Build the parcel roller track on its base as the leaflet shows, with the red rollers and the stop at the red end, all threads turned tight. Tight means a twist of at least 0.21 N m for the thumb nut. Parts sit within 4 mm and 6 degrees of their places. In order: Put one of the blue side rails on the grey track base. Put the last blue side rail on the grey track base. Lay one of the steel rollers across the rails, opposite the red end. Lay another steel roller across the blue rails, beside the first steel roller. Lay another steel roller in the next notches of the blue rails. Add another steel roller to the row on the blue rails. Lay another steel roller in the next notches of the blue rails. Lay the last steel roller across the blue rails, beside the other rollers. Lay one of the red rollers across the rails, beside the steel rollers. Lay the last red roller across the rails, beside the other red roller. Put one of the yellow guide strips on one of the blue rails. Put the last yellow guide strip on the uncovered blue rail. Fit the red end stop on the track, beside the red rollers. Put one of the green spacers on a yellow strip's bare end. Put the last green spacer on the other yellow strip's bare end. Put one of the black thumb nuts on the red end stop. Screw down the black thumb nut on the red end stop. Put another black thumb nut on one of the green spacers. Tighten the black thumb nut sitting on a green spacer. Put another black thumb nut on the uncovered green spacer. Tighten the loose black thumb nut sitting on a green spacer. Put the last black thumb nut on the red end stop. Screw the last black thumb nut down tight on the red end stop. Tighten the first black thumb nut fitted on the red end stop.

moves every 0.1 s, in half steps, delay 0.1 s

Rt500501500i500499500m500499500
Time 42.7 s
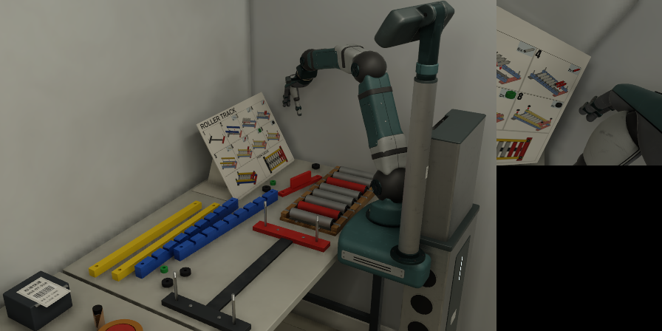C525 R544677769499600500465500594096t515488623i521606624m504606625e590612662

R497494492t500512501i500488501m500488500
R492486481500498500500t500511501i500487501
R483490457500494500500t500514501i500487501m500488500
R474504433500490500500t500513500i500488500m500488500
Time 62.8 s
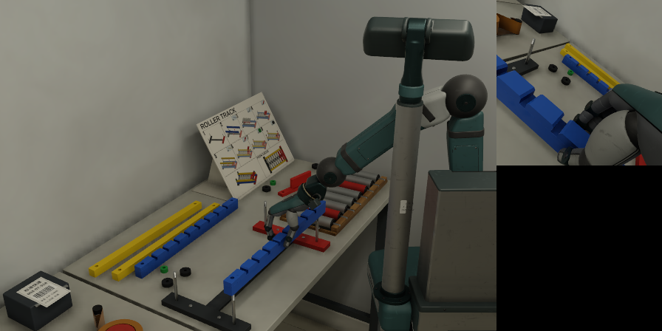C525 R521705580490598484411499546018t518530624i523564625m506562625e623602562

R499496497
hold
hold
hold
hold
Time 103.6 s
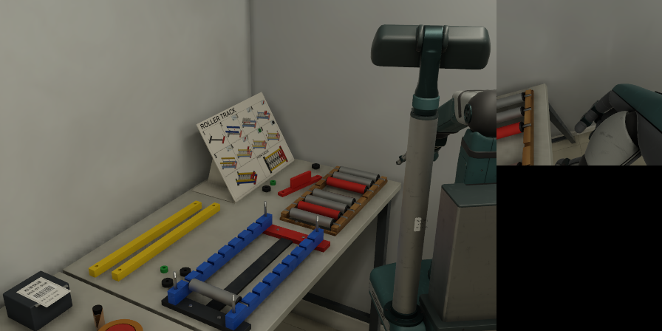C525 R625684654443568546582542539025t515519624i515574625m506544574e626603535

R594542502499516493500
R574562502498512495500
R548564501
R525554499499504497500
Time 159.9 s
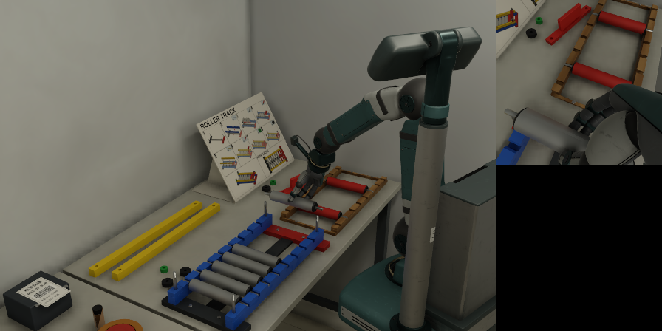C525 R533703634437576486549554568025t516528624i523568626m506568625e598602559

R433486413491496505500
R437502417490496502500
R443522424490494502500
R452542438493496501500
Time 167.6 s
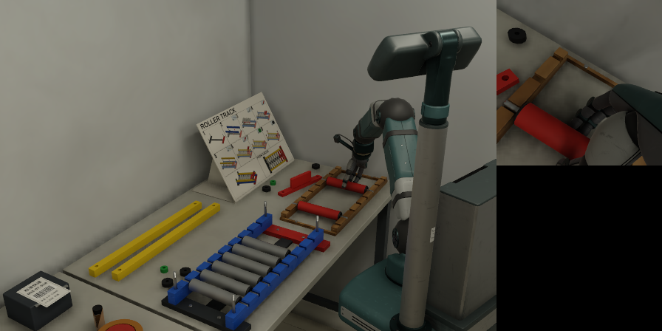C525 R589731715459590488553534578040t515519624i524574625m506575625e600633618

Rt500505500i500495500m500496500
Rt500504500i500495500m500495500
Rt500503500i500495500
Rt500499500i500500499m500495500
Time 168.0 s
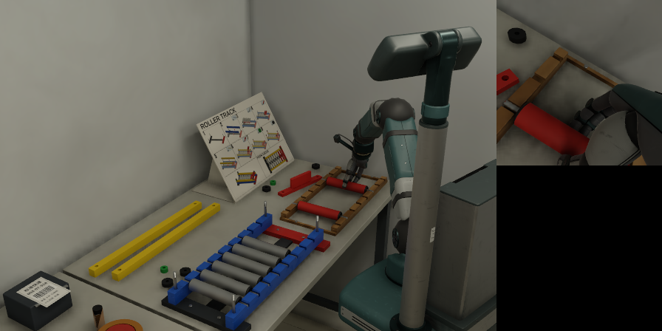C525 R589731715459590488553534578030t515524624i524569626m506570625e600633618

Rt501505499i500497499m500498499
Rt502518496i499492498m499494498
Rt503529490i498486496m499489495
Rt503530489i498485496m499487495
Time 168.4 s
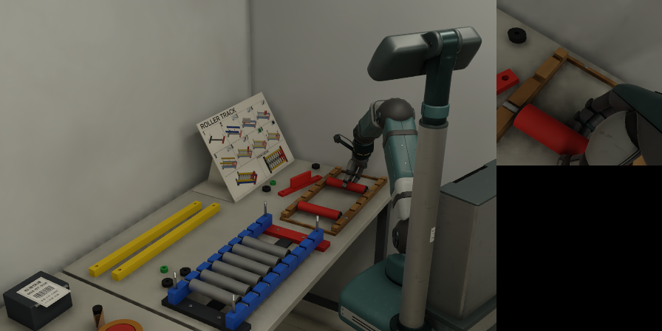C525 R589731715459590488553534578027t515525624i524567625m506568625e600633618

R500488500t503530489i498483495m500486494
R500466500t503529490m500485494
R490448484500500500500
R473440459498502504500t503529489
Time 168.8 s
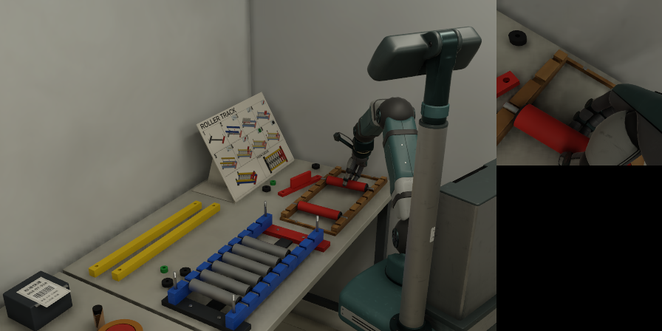C525 R589728715459590488553534578025t515527624i524567625m507568625e600632617

R457446437496506505500
R446460423495508506500
R442472417495506506500
R439478414495506506500
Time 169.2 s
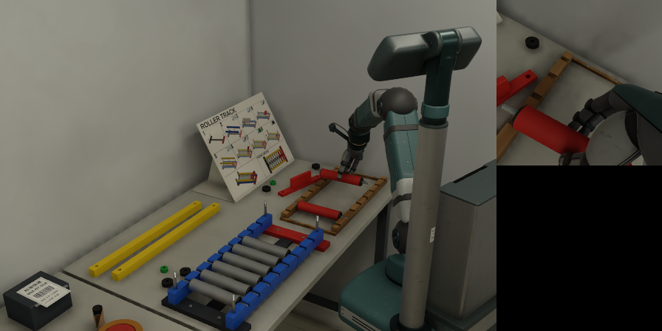C525 R580717703455589488554538575025t514527624i525567625m507568625e597621606

R437482413495504506500
R437484413493504506500
R437484413493504506500
R437484413493502506500
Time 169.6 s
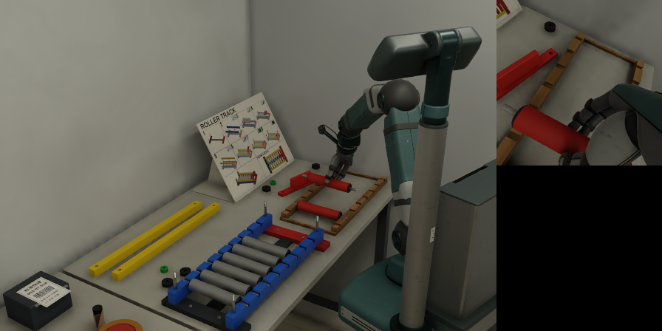C525 R567713684451586486555543572025t514527624i525567625m507568625e594612592

R437484413493500506500
R435484412493500506500
R435484414494500504500
R435484414494498504500
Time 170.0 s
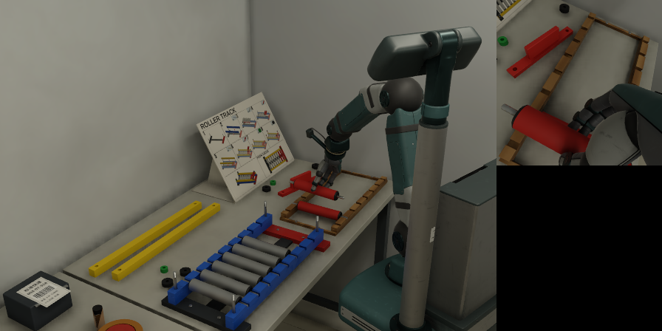C525 R554710665447583483554548569025t514527624i525567625m507568625e593607579

R435486412492496503500t505529489
R434486411492496503500
R433486413492494503500
R436488415493494501500
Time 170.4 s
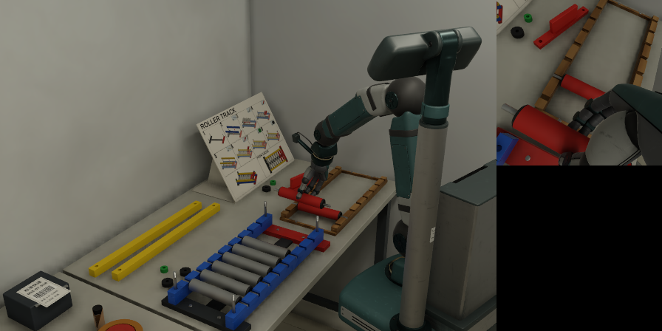C525 R540707646445581478551553568025t515527624i525567625m507568625e593604568

R437496417493494501500
R440506421495492502500
R445522430495492502500
R454538438496494500500
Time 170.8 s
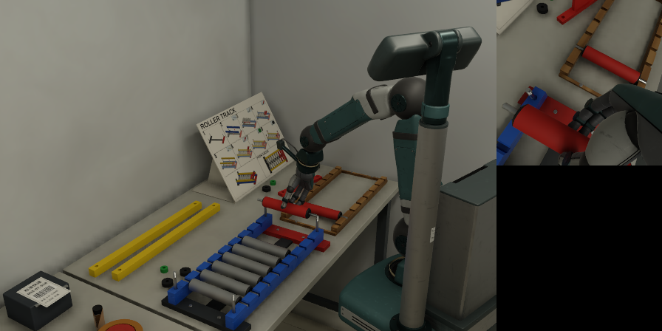C525 R528706628445579472547557568025t515527624i525567625m507568625e593603562

R466548455496496500500
R479550475
R490538489
R497518496
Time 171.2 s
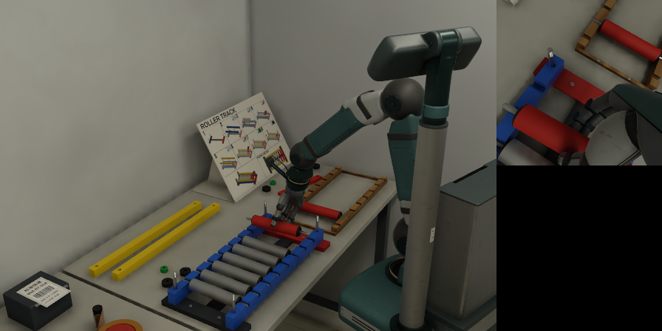C525 R520716619446578468545558567025t515527624i525567625m507568625e589604565

hold
hold
hold
R498502499501504503500
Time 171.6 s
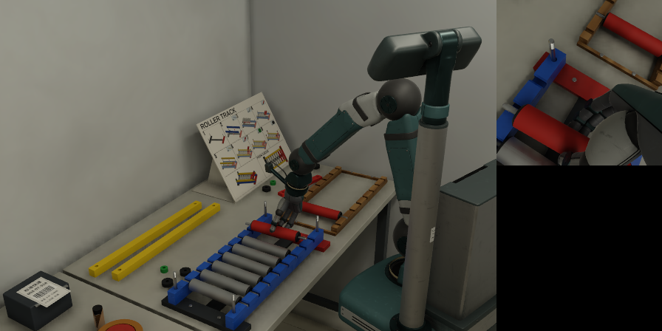C525 R520718618446578468545559567025t515527624i525567625m507568625e587604566

R498506499500508504500
R499510497
R501510498
R503510499500500500500
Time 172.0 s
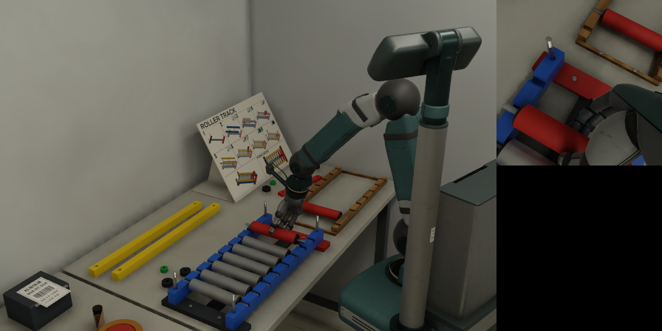C525 R520720618444577470546559566025t515527624i525567625m507568625e587605566

R503510499
R503512499
R500514500
R499516502
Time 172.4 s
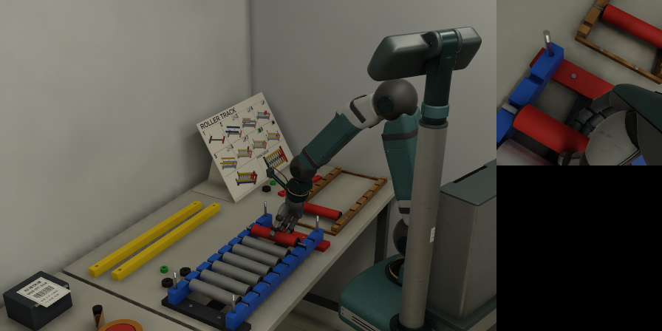C525 R520723618444577470547559566025t515527624i525567625m507568625e586605567

R500516500
R500512500
R500508500
hold
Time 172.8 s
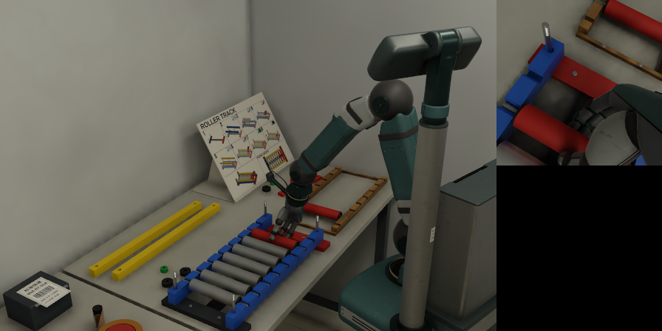C525 R520726618444577470547559566025t516527624i525567625m507568625e584606569

hold
R500502500t502515496i498491498m499493498
Rt499500500i500499500m500499500
Rt500498500i500502500m500502500
Rt500496500i500504500m500504500
Rt500493500i500507500m500508500
Ri500507500m500506500
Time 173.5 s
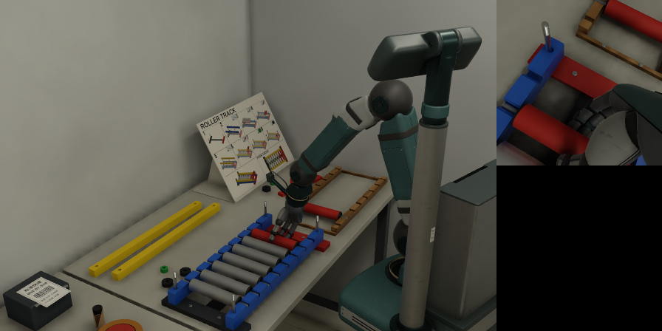C525 R520726618444577470546559566031t516524624i525569626m507570625e583606570

Rt500496500i500504500m500503500
Rt500499500i499501500
R504490506t500501500i499499500
R510474516
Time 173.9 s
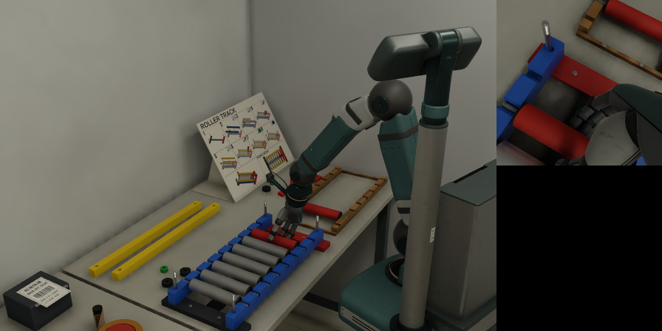C525 R520726618444577470546559566042t515518624i524575626m507575625e583606570

R523468531504500500500
R538474551506502501500
R549482565510506502500
R556488573512506503500
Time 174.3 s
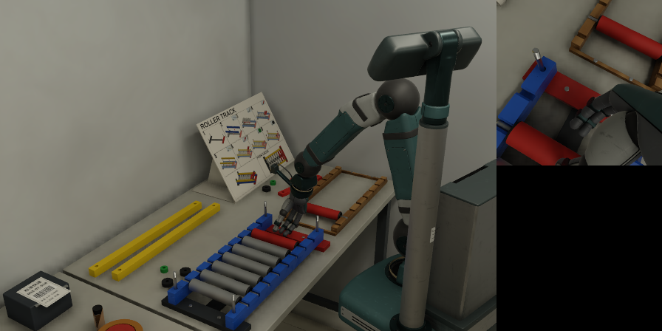C525 R525720625443578473547557567040t515519624i524574626m507575625e587605568

R560492575513506502500
R562496580514506502500
R564498581515504501500
R564498581516504499500
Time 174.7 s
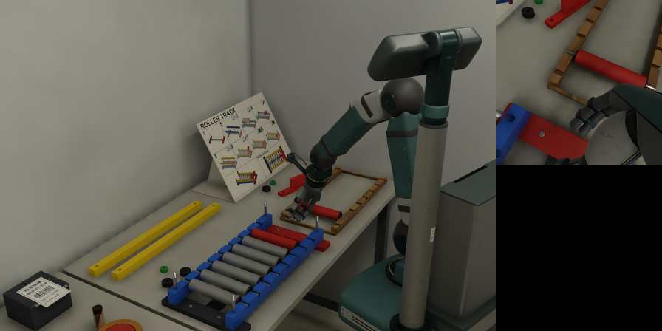C525 R537718641441579483549552570040t515519624i524574626m507575625e591605571

R564498581516504499500
R564500581517504497500
R563504578517502497500
R559508572515502496500
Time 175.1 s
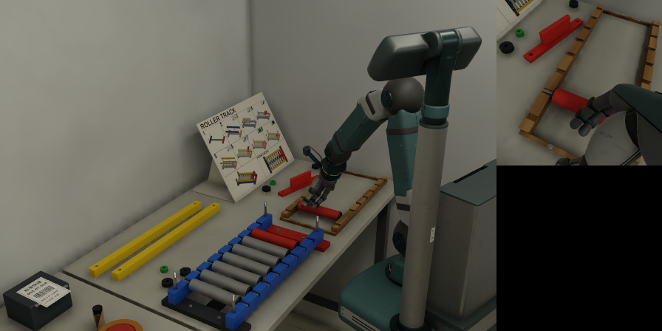C525 R550718658442581494551543574040t515519624i524574626m507575625e592606576

R549516561513500495500
R534526540508500497500
R520522523505500498500
R511510510
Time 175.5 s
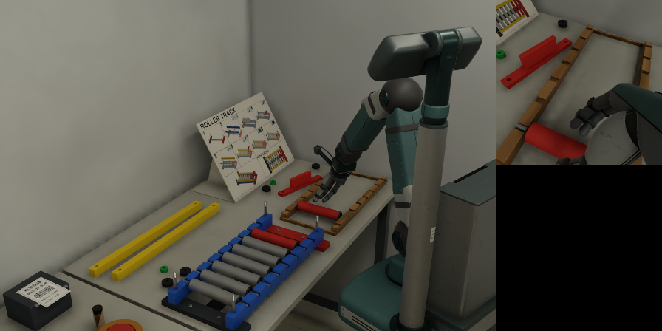C525 R559722671444583501553535578040t515519624i524574626m507575625e593609584

hold
hold
hold
R498518495499502502500
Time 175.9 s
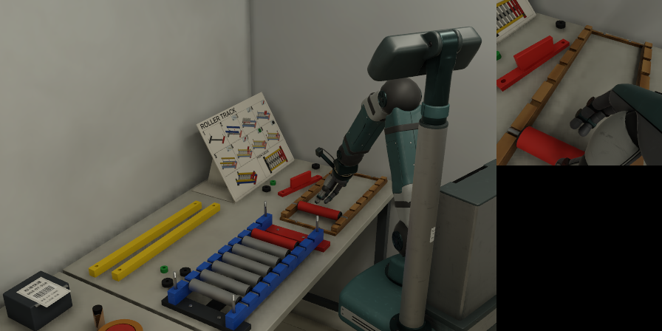C525 R561723672444583502553533578040t515519624i524574626m507575625e593609586

R494534488
R493538488
R494534488
R496520494
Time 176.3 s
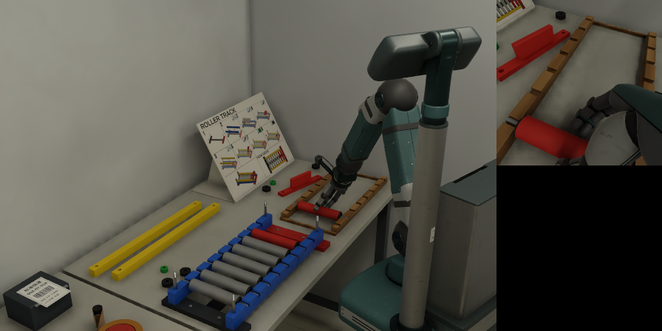C525 R559730670443582502553534578040t515519624i524574626m507575625e592611589

R499506497500500500500
hold
hold
Rt500505500i500494500m500495500
hold
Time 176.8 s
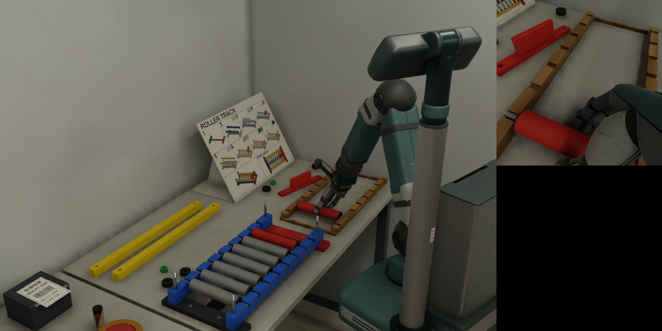C525 R559731670443582502553534578040t515519624i524574626m507575625e591612590

Ri500494500m500495500
Rt500504500m500495500
Rt500504500i500500499m500495500
Rt500499500m500495500
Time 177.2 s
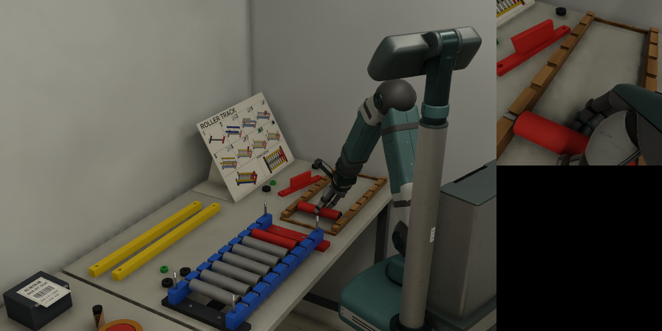C525 R559731670443582502553534578030t516524624i524569626m507569625e591612590

Rt500505499i500495499m499498499
Rt501518495i499489498m499493497
Rt502527491i498485497m499488495
R500500500
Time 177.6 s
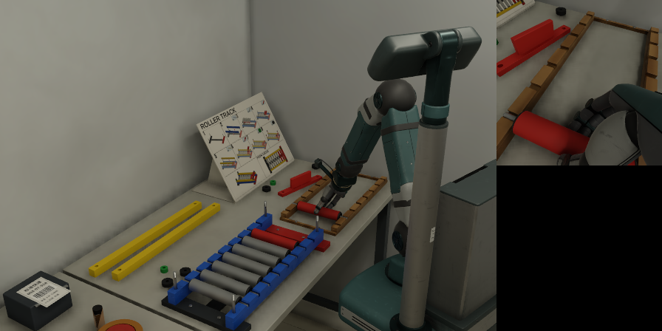C525 R559731670443582502553534578027t515525624i524567625m506567625e591612590

R500498500t502526491i498485496m500487495
R500478500t502526491
R498456499t503527491
R491434487499502502500t503529490i498483495m499486494
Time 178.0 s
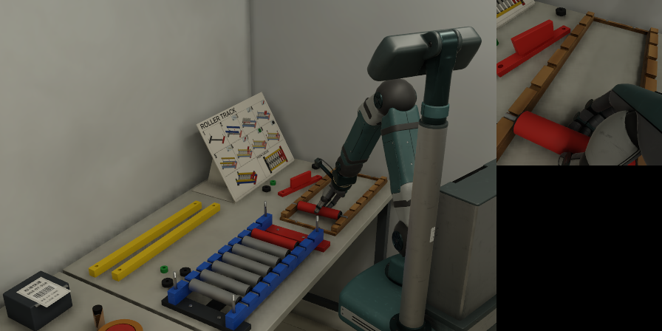C525 R559730670443582502553535578025t515527624i524567626m507567625e592611589

R478424472496502505500t503529489
R465428452493502506500
R450442437492500507500
R442460426491500509500
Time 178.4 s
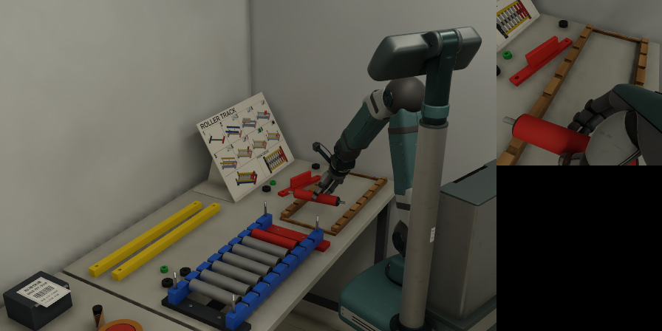C525 R555715664441581501553538576025t515527624i524566626m507567625e594606575

R437470422489500508500
R436476419488500507500
R436482419488500507500
R436492421488498506500
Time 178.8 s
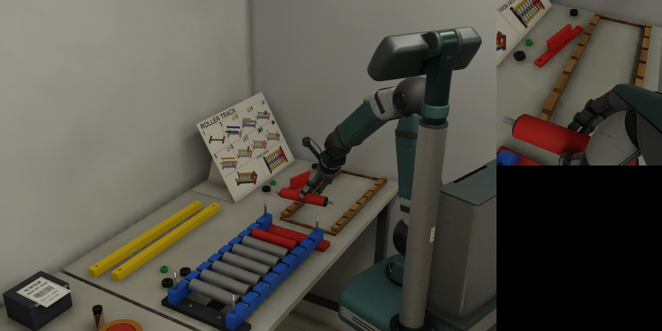C525 R543707648436577495551547573025t515527624i524566626m507567625e596603563

R438506424488496506500
R449528439491498505500
R460546453494498504500
R474554470495498502500
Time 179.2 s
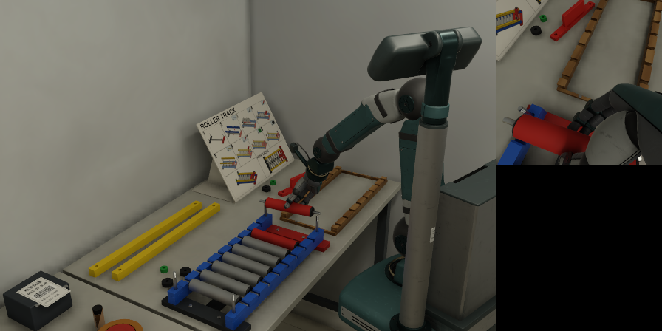C525 R531708633433574489548554570025t515527624i524566626m507567625e597603559

R487548485t505529489i498483494
R494528493
hold
hold
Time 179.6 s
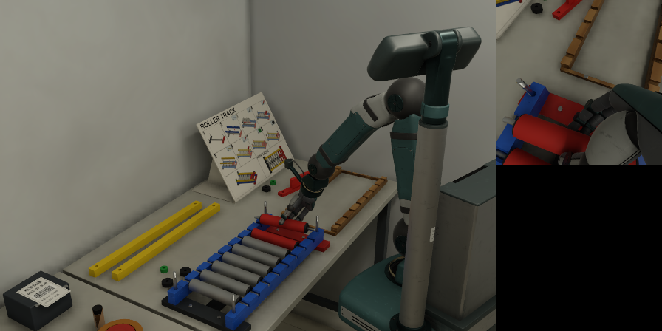C525 R527718628433573487547556569025t515527624i524566626m507567625e592604564

hold
R500504500498506504500
R498508499499510506500
R498510499500508504500
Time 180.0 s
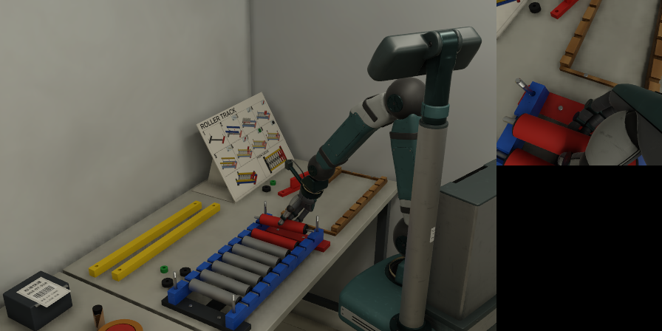C525 R527719628431572488548557567025t515527624i524566625m507567625e592604565

R500510500
R503508499
R505508498
R503512499
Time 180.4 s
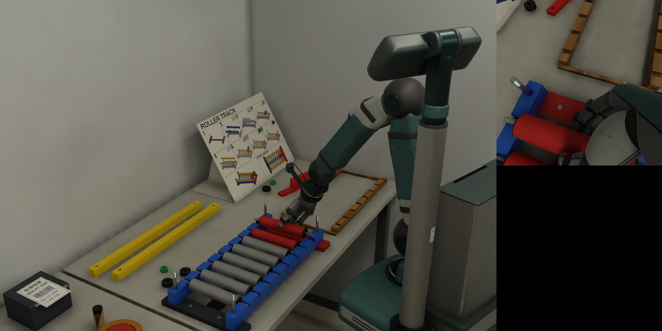C525 R527721628430571490549557566025t515527624i524566625m507567625e590604566

R499516502
R499518502
R500516500
R501510498
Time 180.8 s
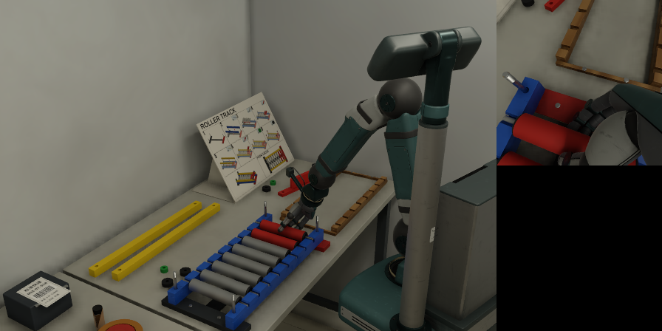C525 R527725628430571490549557566025t515527624i524566625m507567625e588605568

R501508498
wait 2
R500502500t503522493i498487496m499490496
Rt501508498i499495499m500496499
Rt500499500i500501500m500501500
Rt500497500i500503500m500503500
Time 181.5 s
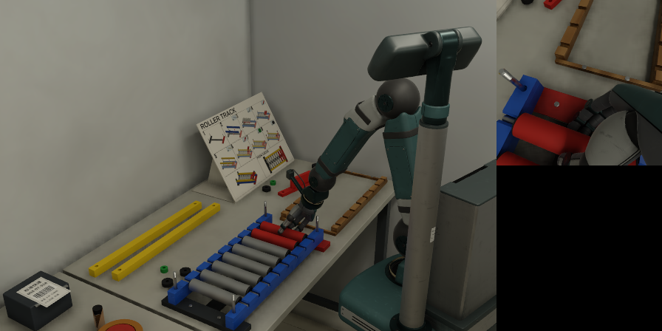C525 R527726628430571490548557566026t516525624i524567625m507567625e587605569

Rt500496500i500505500m500505500
Rt500493500i500508500m500508500
Rt500495500i500506500m500505500
Rt500497500i499503500
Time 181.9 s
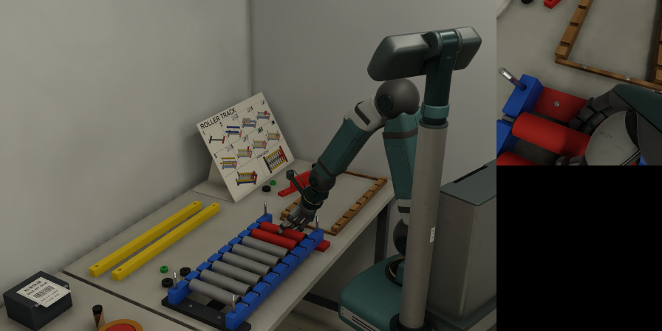C525 R527726628430571490548557566038t515520624i524573626m507572625e587605569

R499496502m499503501
R502478505t500501501
R502456510501496498500t500501500
R489440515506486496500m500499500
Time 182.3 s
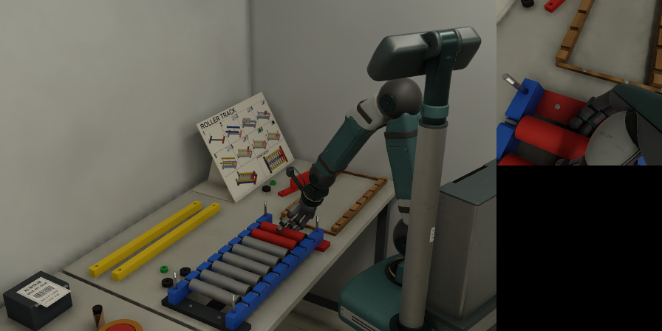C525 R527723629430571490549557566041t515519624i523575626m506575626e589605568

R469436519510476494500
R454450518510470494500
R446470512512466493500
R441482508512464493500
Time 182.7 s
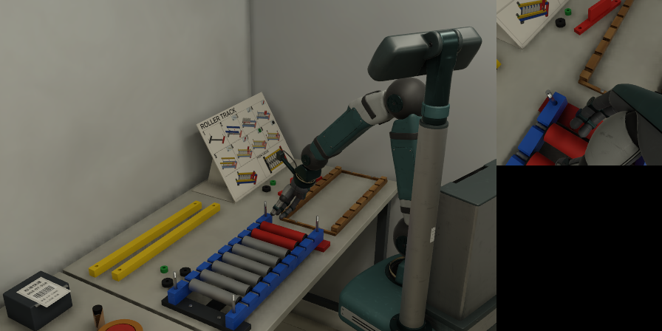C525 R520711632436575482537550578040t515519624i523575626m506574626e591604565

R439486507512466494500
R438492506512466494500
R437496503513466495500
R437496503513466495500
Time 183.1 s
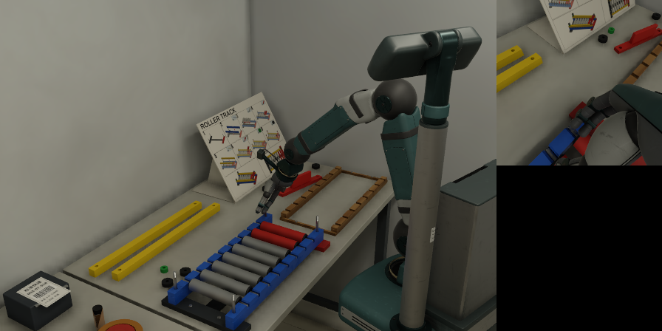C525 R508709634447580473517541590040t515519624i523575626m506574626e586605569

R437496503513466495500
R435498502513466495500
R435500502513466495500
R435498502513466495500
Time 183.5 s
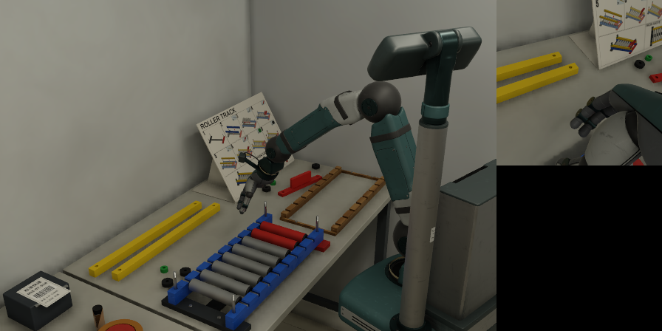C525 R494709635458586469494531595040t515519624i523575626m506574626e578608574

R436498501513466495500
R433498501515468496500
R433498501515468496500
R435498502516466494500
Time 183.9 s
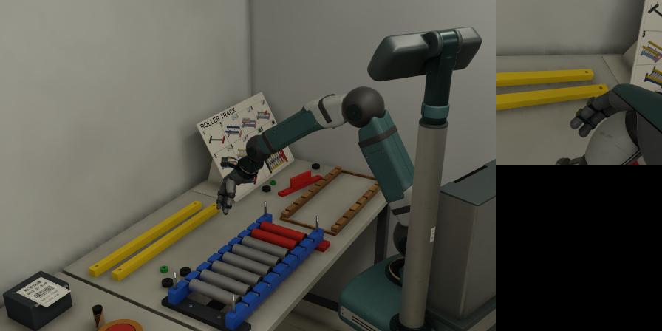C525 R480708636470591470471522593040t515519624i523575626m506574626e570613578

R434498500516466494500
R433496501515468496500
R433498501517468497500
R433500501517468497500
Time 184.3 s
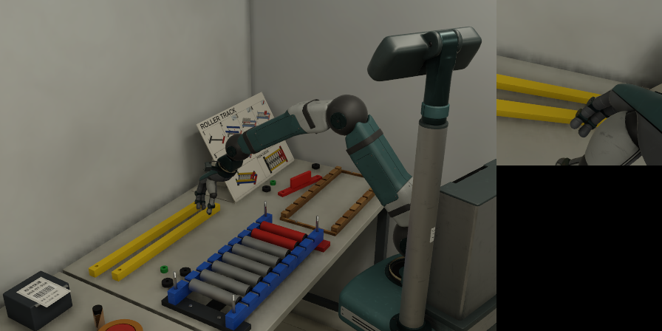C525 R466708637482595475449513585040t515519624i523575626m506574626e561618581

R432502499518468495500
R432506499518468495500
R433512501518468495500
R434526500517470497500
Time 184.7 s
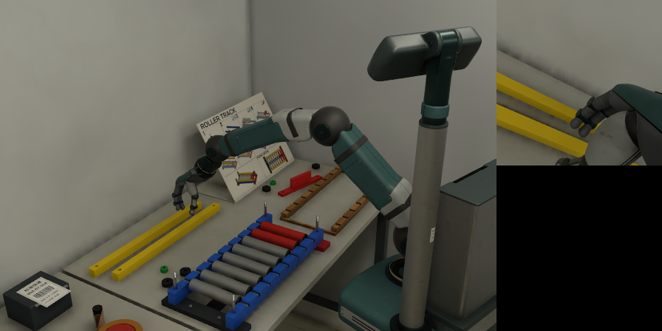C525 R452709637492598484429505571040t515519624i523575626m506574626e551626584

R438538500517472497500
R458546500512480499500
R478546499506490501500
R492528498
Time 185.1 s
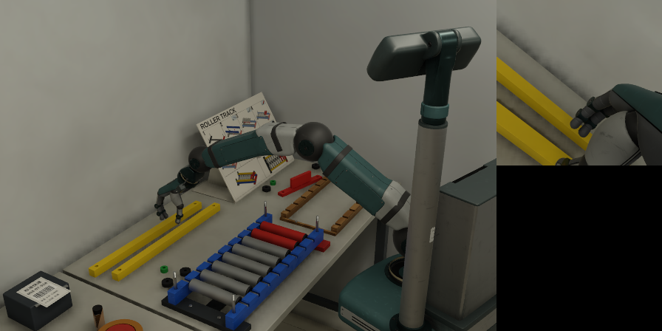C525 R441718638497600494418501557040t515519624i523575626m506574626e542637586

hold
hold
R502500501500500500500
R502504501t500503501i500496500m500497500
R502520501t500506500m500496499
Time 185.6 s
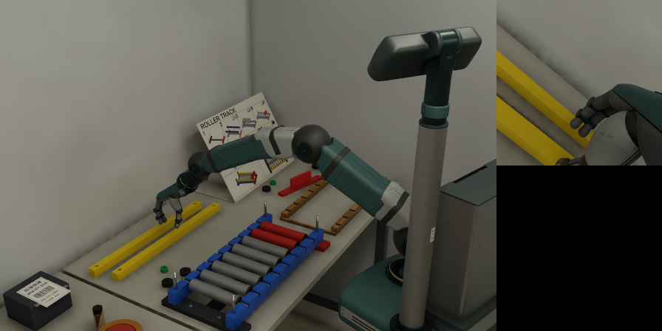C525 R440720638496600494418500557040t515519624i523575626m506574626e541639587

R502536501t500503500m500497500
R500542500t500507498i500496499m500495498
R500538500t500499500i500499500m501500500
R501532498m500501500
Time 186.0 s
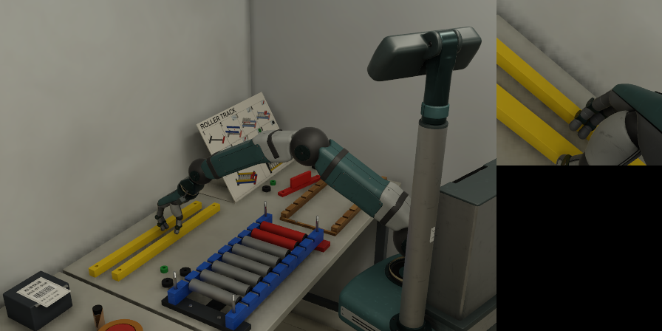C525 R440727638496600494418500557031t516524624i523570625m506570625e539641588

R500530500i500501500m500502501
R500518500
hold
hold
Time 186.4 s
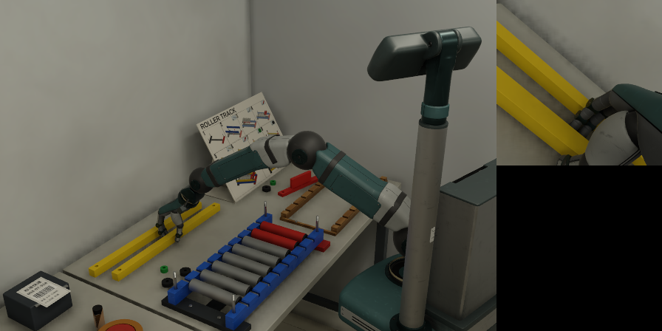C525 R440733638496600494418500557033t515523624i523570625m506571625e538644588

hold
Rt500505500i500496500m500495500
hold
Rt500505500m500495500
Rt500504500i500496500m500495500
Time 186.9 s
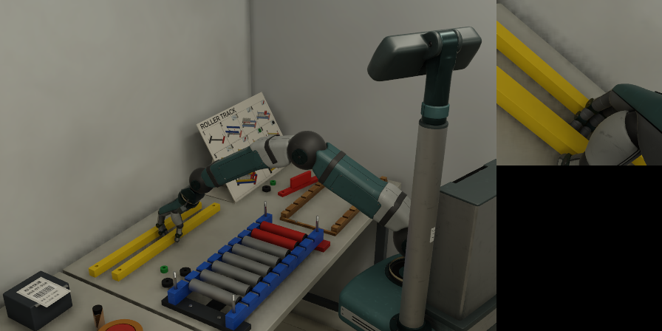C525 R440733638496600494418500557027t516526624i523568625m506567625e538644588

Rt500504500i500496500m500495500
Rt499504500m500499500
Rt500505499i500499500m500497499
Rt501517495i499494498m500492496
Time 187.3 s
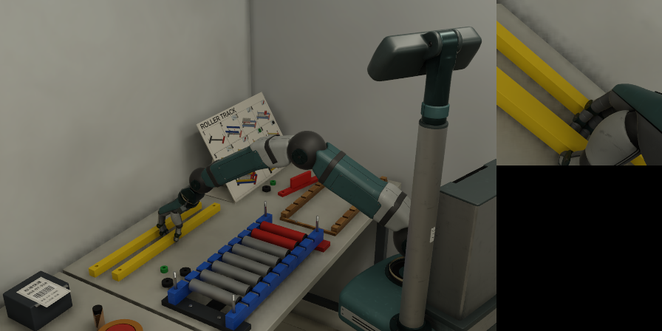C525 R440733638496600494418500557021t515529625i524565625m506565626e538644588

Rt503527490i498488496m499486494
Rt503530488i498486495m499485493
Rt503530488i498485495m499484493
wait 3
Rt505529488
hold
Rt504529488
hold
Rt503529488
